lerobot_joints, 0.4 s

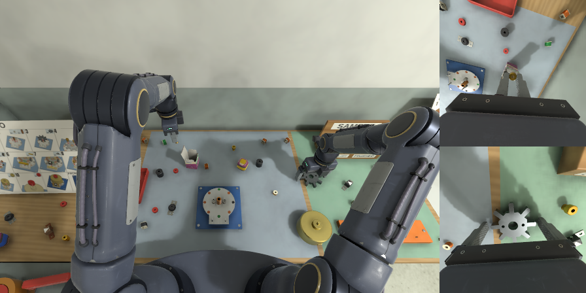R joints 25 53 0 86 -31 37 -9, 494 -383 815, 0 0 -100, 15 -99 0, 110. L joints -27 51 -35 78 8 58 99, 562 169 988, 0 0 -100, 98 18 0, 16. Torso joints 584. Base. Head 0 52. Camera 49 -1 1591, 61 0 -79, 0 -100 0
{"right_j1.pos": 25.0, "right_j2.pos": 52.6, "right_j3.pos": -0.3, "right_j4.pos": 85.8, "right_j5.pos": -31.1, "right_j6.pos": 36.5, "right_j7.pos": -9.3, "right_grip.pos": 100, "left_j1.pos": -26.9, "left_j2.pos": 50.8, "left_j3.pos": -35.3, "left_j4.pos": 77.9, "left_j5.pos": 7.8, "left_j6.pos": 58.2, "left_j7.pos": 98.7, "left_grip.pos": 15, "t1.pos": 584.3, "forward.pos": 0.0, "left.pos": 0.0, "turn_left.pos": 0.0, "pan.pos": 0.1, "tilt.pos": 52.0}

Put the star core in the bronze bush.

{"right_j1.pos": 25.1, "right_j2.pos": 52.7, "right_j3.pos": -0.2, "right_j4.pos": 85.7, "right_j5.pos": -31.0, "right_j6.pos": 36.7, "right_j7.pos": -9.4, "right_grip.pos": 76, "left_j1.pos": -26.9, "left_j2.pos": 50.8, "left_j3.pos": -35.3, "left_j4.pos": 77.8, "left_j5.pos": 7.8, "left_j6.pos": 58.2, "left_j7.pos": 98.7, "left_grip.pos": 8, "t1.pos": 584.3, "forward.pos": 0.0, "left.pos": 0.0, "turn_left.pos": 0.0, "pan.pos": 0.0, "tilt.pos": 52.0}
